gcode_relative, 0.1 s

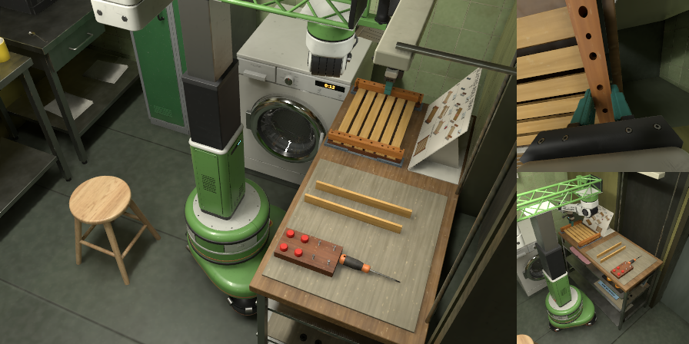R 468 572 917, 0 0 -100, 0 100 0, 31. Base. Camera 673 -1287 2311, -28 62 -73, 91 40 -1

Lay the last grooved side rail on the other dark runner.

G91 G1 X0.0 Y0.0 Z0.0 A0.0 B0.0 C0.0 S42.3
